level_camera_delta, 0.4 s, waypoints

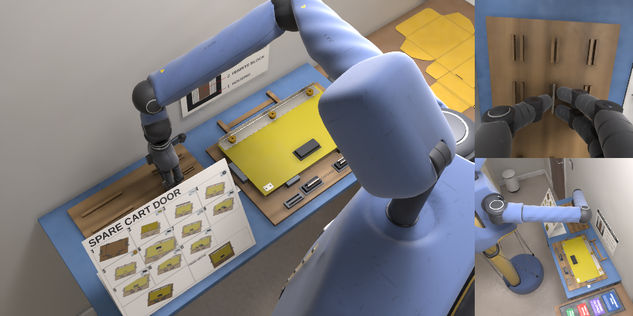R -209 1372 904, 1 100 1, 62 0 -79, 5, tips 0 -15 177, 15 13 179, -15 13 179. Base. Camera 1402, 0 81 58, 100 -1 0

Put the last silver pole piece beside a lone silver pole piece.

R500496500500500500495t500505498i500494498m500494498 B500500500
